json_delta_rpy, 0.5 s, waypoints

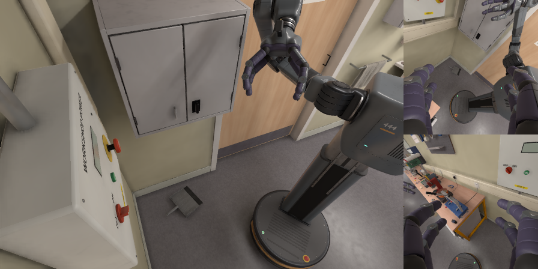R 364 -414 1640, 82 25 -51, 15 -96 -22, 118, tips 22 -71 176, 22 66 176, -22 66 176, -22 -66 176. L 478 10 1617, -27 -77 -58, -92 4 38, 151, tips 22 88 176, 22 -88 176, -22 -88 176, -22 88 176. Camera 888 -324 2017, -56 -33 -76, -53 84 2

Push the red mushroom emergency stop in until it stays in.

{"right": {"position": {"x": 61.5, "y": -2.3, "z": -26.7}, "rotation": {"roll": 19.1, "pitch": -2.3, "yaw": -10.2}, "grip": 0.55, "thumb": {"thumb_x": 0.0, "thumb_y": 16.3, "thumb_z": 0.0}, "index": {"index_x": 0.0, "index_y": -21.9, "index_z": -0.1}, "middle": {"middle_x": 0.0, "middle_y": -21.9, "middle_z": -0.1}, "ring": {"ring_x": 0.0, "ring_y": 21.9, "ring_z": -0.1}}, "left": {"position": {"x": -0.3, "y": 0.2, "z": 0.2}}}
